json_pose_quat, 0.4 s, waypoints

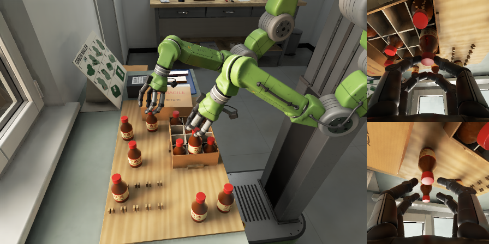R 590 -92 914, 41 21 -88, -45 89 0, 38, tips 18 -27 146, 18 27 147, -18 26 146, -18 -27 146. L 436 101 958, 46 -13 -88, 26 96 0, 20, tips 18 17 146, 18 -19 146, -18 -6 142, -18 4 141. Base. Camera 538 655 1454, -10 -76 -64, -99 12 1
{"right": {"position": [0.590, -0.092, 0.914], "rotation": [0.233, -0.225, 0.944, 0.057], "gripper": 0.038, "thumb": [0.018, -0.027, 0.146], "index": [0.018, 0.027, 0.147], "middle": [-0.018, 0.026, 0.146], "ring": [-0.018, -0.027, 0.146]}, "left": {"position": [0.436, 0.101, 0.958], "rotation": [0.243, 0.129, 0.961, -0.034], "gripper": 0.020, "thumb": [0.018, 0.017, 0.146], "index": [0.018, -0.019, 0.146], "middle": [-0.018, -0.006, 0.142], "ring": [-0.018, 0.004, 0.141]}, "base": [0.000, 0.000, 0.000]}

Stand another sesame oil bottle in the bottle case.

{"right": {"position": [0.590, -0.092, 0.907], "rotation": [0.234, -0.224, 0.944, 0.057], "gripper": 0.037, "index": [0.018, 0.027, 0.146], "middle": [-0.018, 0.027, 0.146]}, "left": {"position": [0.435, 0.101, 0.913], "gripper": 0.005, "thumb": [0.018, -0.011, 0.131], "index": [0.018, 0.021, 0.124], "middle": [-0.018, 0.019, 0.126], "ring": [-0.018, -0.019, 0.127]}}
